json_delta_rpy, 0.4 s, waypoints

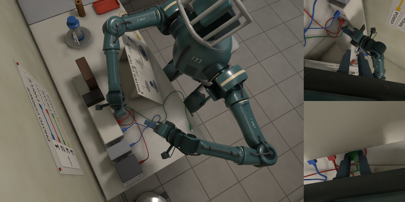R 497 -3 55, 0 0 -100, -8 -100 0, 20. L 432 171 240, 31 -79 -53, 37 -42 83, 19. Base. Camera 595 326 1134, -24 -25 -94, -83 55 7

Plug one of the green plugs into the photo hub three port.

{"right": {"position": {"x": 9.8, "y": -0.4, "z": -0.4}, "rotation": {"roll": 0.0, "pitch": -0.1, "yaw": 0.1}, "grip": 0.00}}
